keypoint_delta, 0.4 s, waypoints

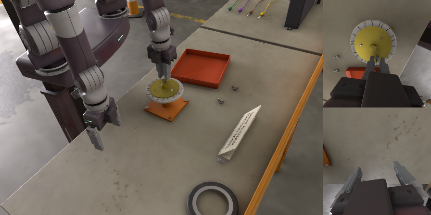R -226 634 558, 0 100 0, -41 0 -91, 94. L -46 619 822, 1 100 0, -82 1 57, 18. Base. Camera 750, -6 69 72, 100 9 0

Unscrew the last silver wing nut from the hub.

R500500500500500500500500500 L499508500 B500500500
